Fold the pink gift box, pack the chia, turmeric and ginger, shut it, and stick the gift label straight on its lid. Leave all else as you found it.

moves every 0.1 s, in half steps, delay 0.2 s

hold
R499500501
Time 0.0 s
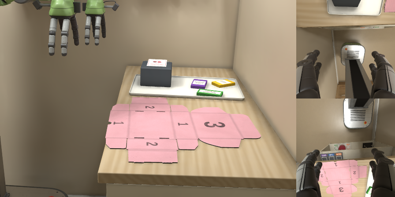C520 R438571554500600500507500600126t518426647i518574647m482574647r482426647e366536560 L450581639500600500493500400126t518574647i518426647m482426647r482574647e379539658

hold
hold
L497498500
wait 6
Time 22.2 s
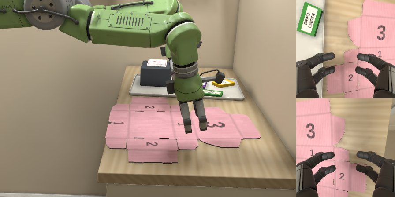C520 R532606490520596518506517402048t518468631i518532630m482532630r482468630e443534488 L530606576521596483498483401048t518532630i518468631m482468631r482532631e440549591

hold
R497542492500504500500e504538496 L495540493500504500500e506496500
R498582485501508499500 L494578486500508500500
R495584487 L492580488
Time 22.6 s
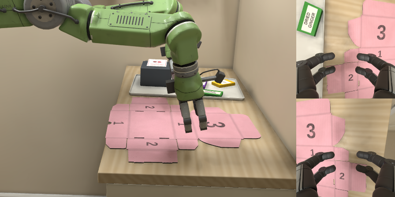C520 R532606490520596518506517402048t518468631i518532630m482532630r482468630e444533488 L530606576521596483498483401048t518532630i518468631m482468631r482532631e440549591

R498548493 L497550494
R494534500499502499500 L494536500
R490530502 L492530500
R482518502e501506501 L485518502e490530499
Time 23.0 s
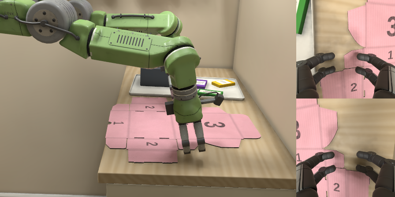C520 R533620488520596518502518402048t518468631i518532630m482532630r482468630e444541486 L530620574520596482495483402048t518532630i518468631m482468631r482532631e440552590

R472506501m500500501 L476506502e480530501
R465506500 L469506501m500499501
R463504501 L467504500m500498502
R463504501m500502502 L467504500500500500500
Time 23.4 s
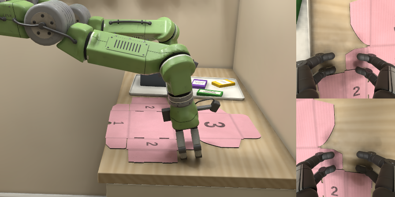C520 R530624488521596517502517401048t518468631i518532630m482531629r482468630e442543487 L528624574520596482495483402048t518532630i518468631m482470629r482532631e438557590

R463506501m500503502 L470504500m500497502
R463506501m500503503 L480504501
R466500504t500502500i500497500m500499502r500503500 L489498498500502500500m500497502
R477476516500500503500t500508500i500491500m500493501r500509500 L490476490501508499500m500496503
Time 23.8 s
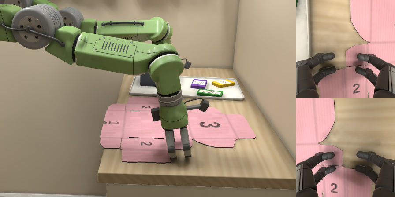C520 R524624488521596516502516401048t518468631i518532630m482530629r482468630e435545487 L522624574521596483495483402048t518532630i518468631m482470629r482532631e432559590

R484454535500500506500t500511500i500488500m500488501r500512500 L482452478506518497500
R480456560502500510500t500512500i500488500m500488500r500512500 L459456465514536491500m500499500
R465482579502500515500t500509500i500489500m500490500r500511500 L432480456519552488500m500502499
R457496591501500517500t500506500i500495500r500505500 L417498451522562488500
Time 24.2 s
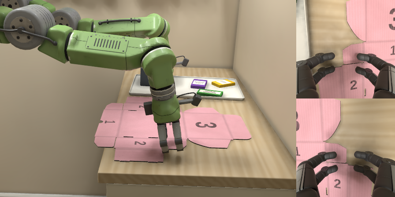C520 R519620491520597516501516401034t518475631i518525631m482524631r482475631e431545489 L520619572520596483488485402048t518532630i518468631m482466632r482532631e429559589

R455498592501500517500t500499500i500499500m500499500r500501500 L417500451524564486500
R457500594502500518500t500499498i500492497m500491496r500508497 L417502451524566486500
R462500585502500518500t500499500i500498500m500499500r500502500 L419502449524564486500
R477498555t500501499i500498499m500498499r500502499 L419500449525564488500
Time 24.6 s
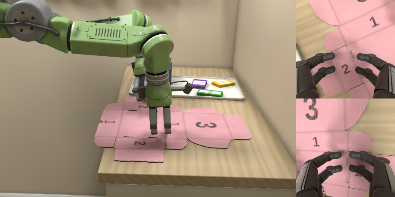C520 R511617509509598517499517401017t518484631i518516631m482515631r482484631e429542497 L505617562524596489449503414048t518532630i518468631m482468631r482532631e414564586

R489500520t500508497i500492496m500492496r500508496 L420502451525562488500
Rt500502500i500501501m500502501r500499501e497556500 L420500451522562488500
Rt500502500i500498500m500499500r500502500e499556499 L419500449522564488500
Rt500499502i500505503m500506503r500495503e499556499 L417500451524564486500
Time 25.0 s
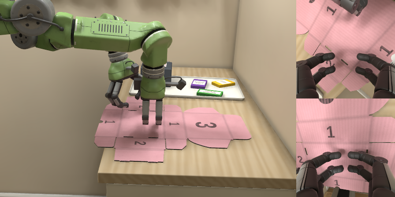C520 R506618521501599517498517401010t518485629i518511629m482510629r482489629e430540501 L488617552530595494418523448048t518532630i518468631m482468631r482532631e399568587

Re497556500 L423502456522560488500
Re497556500 L452502472512538492500
Re497556500 L483500489
Re497556500
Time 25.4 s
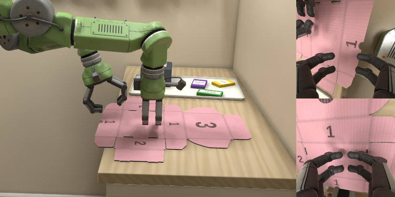C520 R506618521501598517498518402010t518486630i518513630m482513630r482487630e430540501 L472617542537593495407537494048t518532630i518468631m482468631r482532631e387571591

Re496556502
R497498500
Re496556499
hold
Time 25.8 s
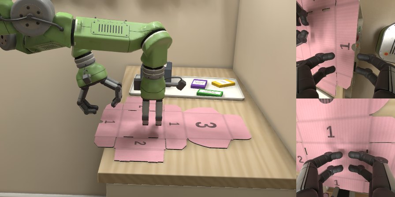C520 R506618521501598518498518402011t518486630i518514631m482514631r482486631e430540501 L470617541538592494407538500048t518532630i518468631m482468631r482532631e386571591

hold
R499520501499498501500e506522503 L499524501501500499500e501498499
R497540503 L500548503501500496500
R497544503e504536501 L506552503500500494500e493506505
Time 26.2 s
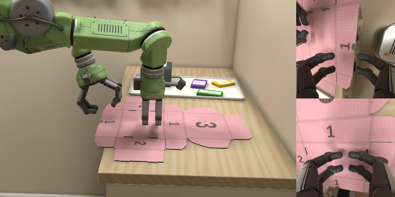C520 R506618521501598518498518402011t518486630i518514631m482514631r482486631e430540501 L470617541537593494407538500048t518532630i518468631m482468631r482532631e386571591

R500532503 L513536501500498494500
R497526500 L521518501
R496526502 L530502500499500499500
R496526502i500502502 L528490502496502502500
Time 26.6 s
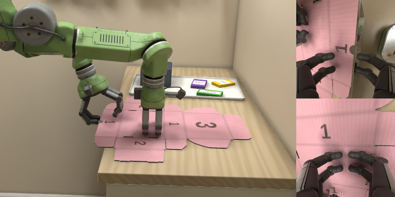C520 R506625521500599517499517401011t518486630i518513630m482513630r482486631e431546502 L472627541540592495408540500048t518532630i518468631m482468631r482532631e386572592

Rm500503503 L520480502492500506500
Ri500504503m500503504 L517464502485500508500
Ri500504504 L517452502476502511500
Rm500504505 L526448502468502511500t500497499
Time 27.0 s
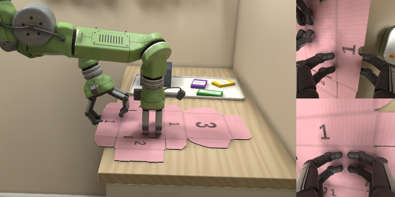C520 R506625521501599516499516401009t518486630i518512628m482512628r482486631e431546502 L476625541539592492408539499050t518533631i518468631m482468631r482532631e389572590

Ri500505505m500505506 L535446500465502511500
L547456502465502511500t500495498
Ri500505505m500506506 L557464501467504513500
Ri500506505m500507506 L564482502472504512500t500494497
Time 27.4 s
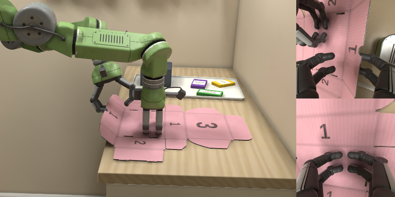C520 R506625521501599515499515401010t518486630i518512629m482512628r482486631e432546502 L481616541532591473405531493052t518535632i518468631m482468631r482532631e392569590

Ri500506506m500508507 L564498502482504511500
Rm500509507 L559514501489504509500t500494498
Ri500507506m500510507 L545518501496502507500
L507494504505498507500r500497500
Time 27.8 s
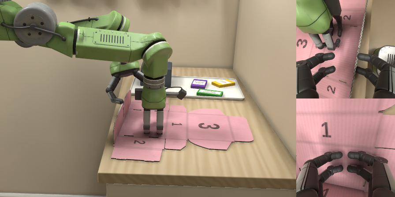C520 R507625522502599516499516401010t518486630i518512629m482510629r482486631e432546502 L492612541524586455403522491050t518533631i518468631m482468631r482532631e404567588

R487526499503500503500i500507506m500511507e493524496 L472464512510492507500t500502501r500495500
Ri500508506m500512507 L466454525512482511500t500503501
Rm500513508 L473462538512474517500t500503501r500495499
Ri500508506 L478474545511466518500r500495499
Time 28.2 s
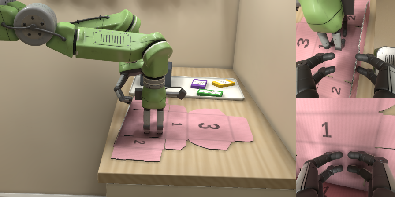C520 R507625522502599516499516401010t518486630i518513629m482511629r482486631e431547502 L495610542520588456402517489045t518529630i518468631m482468631r482535631e408565587

Rm500514508 L474484549512458519500r500499500
Ri500508507 L465498555514448521500r500501500
Ri500509507m500515508 L460508558516440521500
L456512560518434519500
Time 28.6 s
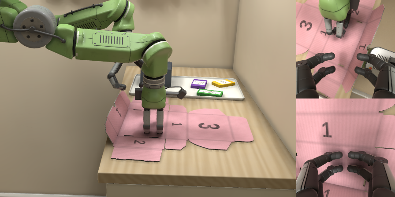C520 R507625522502599516499516401011t518486630i518513630m482511629r482486631e431548502 L490603551519593467406507467048t518532630i518468631m482468631r482530630e405560589

Rm500515508 L454512558518434519500
Rm500516508 L454512558518434519500
L454514561518434519500
Rm500516508 L457514561518434519500
